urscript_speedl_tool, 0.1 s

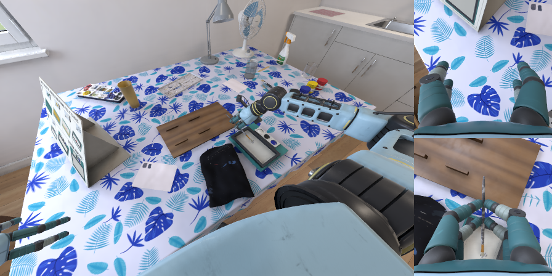R 136 480 466, -44 85 30, 56 0 83, 0, tips 19 -7 130, 19 9 130, -19 8 130, -19 -9 131. L -456 444 36, -1 86 50, 100 0 2, 112, tips 19 66 131, 19 -66 131, -19 -66 131, -19 66 131. Base. Head -26 52. Camera 566, 0 79 61, 100 0 0

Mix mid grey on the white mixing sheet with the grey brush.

speedl(in_tool([0.028, -0.056, -0.039, 0.00, 0.00, 0.00]), a=5) # right
rq_move(255) # right
set_thumb([0.000, 0.000, 0.000]) # right
set_index([0.000, 0.000, 0.000]) # right
set_middle([0.000, 0.000, 0.000]) # right
set_ring([0.000, 0.000, 0.000]) # right
speedl(in_tool([0.000, 0.000, 0.000, 0.00, 0.00, 0.00]), a=5) # left
rq_move(0) # left
set_thumb([0.000, 0.000, 0.000]) # left
set_index([0.000, 0.000, 0.000]) # left
set_middle([0.000, 0.000, 0.000]) # left
set_ring([0.000, 0.000, 0.000]) # left
set_base([0.000, 0.000, 0.00])
set_head([0.00, 0.00])
